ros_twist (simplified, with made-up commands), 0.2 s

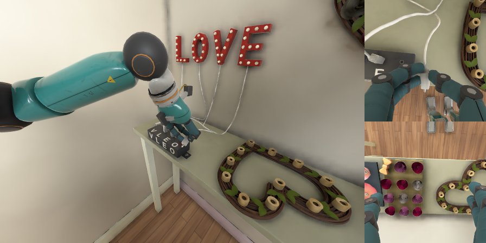R 396 -191 242, 0 0 -100, 0 100 0, 126, tips 0 -75 146, 12 74 147, -12 74 147. L 420 234 93, 43 -6 -90, -4 -100 5, 6, tips 0 12 144, 12 -9 146, -12 -12 147. Base. Head 39 29. Camera 179 57 310, 68 55 -48, 63 -78 0

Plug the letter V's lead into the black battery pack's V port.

right_twist: {linear: {x: 0.000, y: 0.000, z: 0.000}, angular: {x: 0.00, y: 0.00, z: 0.00}}
right_gripper: {position: 0.126}
right_thumb: {thumb_x: 0.000, thumb_y: 0.000, thumb_z: 0.000}
right_index: {index_x: 0.000, index_y: 0.000, index_z: 0.000}
right_middle: {middle_x: 0.000, middle_y: 0.000, middle_z: 0.000}
left_twist: {linear: {x: -0.021, y: 0.135, z: 0.079}, angular: {x: -0.04, y: -0.69, z: -0.15}}
left_gripper: {position: 0.000}
left_thumb: {thumb_x: 0.000, thumb_y: 0.000, thumb_z: 0.000}
left_index: {index_x: 0.000, index_y: 0.000, index_z: 0.000}
left_middle: {middle_x: 0.000, middle_y: 0.000, middle_z: 0.000}
cmd_vel: {linear: {x: 0.000, y: 0.000}, angular: {z: 0.00}}
head: {pan: 0.00, tilt: 0.00}
